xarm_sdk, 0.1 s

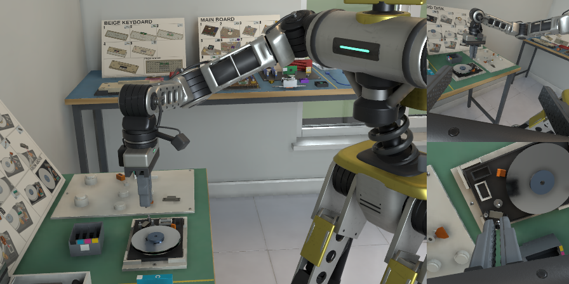R 502 -171 876, 0 0 -100, 60 80 0, 7. L 255 302 1074, 26 -96 -10, -96 -26 -3, 110. Base. Camera 845 663 1327, -49 -80 -35, -85 53 -3
right.set_servo_cartesian([502.5, -171.1, 876.4, -179.9, 0.2, 143.5])
right.set_gripper_position(57)
left.set_servo_cartesian([255.2, 302.0, 1073.6, -160.0, -84.2, -94.7])
left.set_gripper_position(850)
base.move(0.0, 0.0, 0.0)

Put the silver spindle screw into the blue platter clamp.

right.set_servo_cartesian([508.6, -138.7, 876.4, -179.9, 0.2, 153.0])
right.set_gripper_position(0)
left.set_servo_cartesian([255.1, 302.1, 1073.6, -159.9, -84.2, -94.8])
base.move(-0.3, 0.0, 0.0)
